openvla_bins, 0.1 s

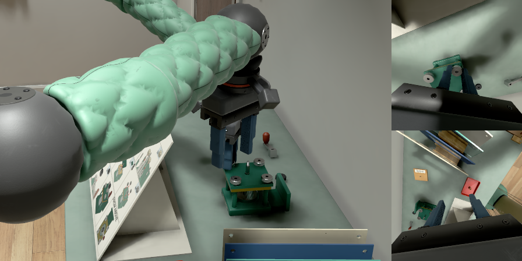R 61 37 1079, -3 88 47, -72 31 -63, 58. L 77 69 1483, -2 89 46, 35 -43 83, 23. Camera 845, 2 -89 -46

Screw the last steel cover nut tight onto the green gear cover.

128 128 128 128 128 128 136 128 128 128 127 165 148 41
